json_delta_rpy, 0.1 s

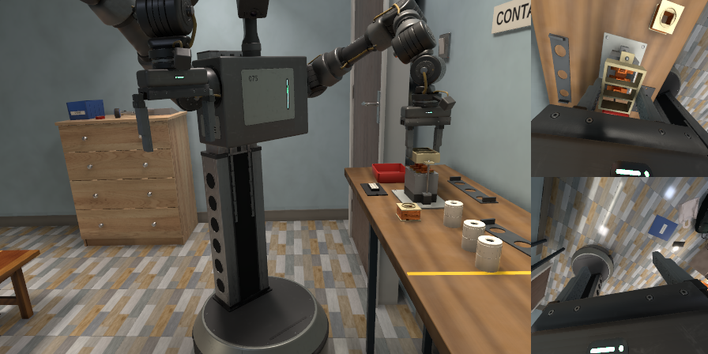R 448 -472 1064, 0 0 -100, 0 -100 0, 110. L 577 147 952, 0 0 -100, -68 -73 0, 57. Base. Camera 1037 -747 1160, -76 60 -27, 63 78 -5

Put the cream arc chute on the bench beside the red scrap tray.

{"right": {"position": {"x": 0.0, "y": -0.3, "z": -0.2}}, "left": {"position": {"x": -7.2, "y": 17.8, "z": 3.0}, "grip": 0.43}}
